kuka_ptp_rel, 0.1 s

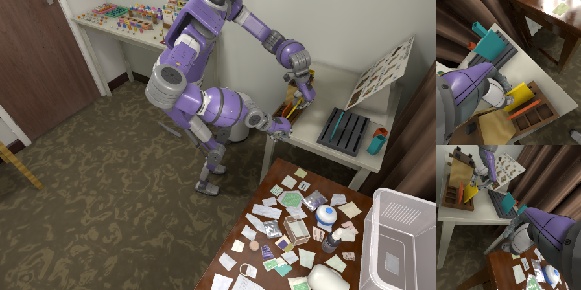R joints 78 95 -84 122 71 -14 4, 409 -320 872, 15 9 -98, 85 49 17, 13, tips 15 33 124, 24 61 125, 7 61 125, -10 40 66. L joints 78 7 -66 90 34 -97 42, 474 -56 843, -27 24 -93, -88 34 34, 1, tips 15 -38 123, 23 -54 125, 6 -54 125, -10 -43 56. Torso joints 428. Base. Camera 368 -1041 1590, -19 65 -74, 97 24 -3

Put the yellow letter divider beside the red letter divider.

R: PTP_REL {A1 0.01, A2 -0.01, A3 0.00, A4 0.01, A5 -0.06, A6 -0.02, A7 0.06}
R: GRIP(13.6)
L: PTP_REL {A1 -0.47, A2 0.41, A3 0.16, A4 -0.22, A5 0.20, A6 1.22, A7 -0.75}
L: GRIP(0.0)
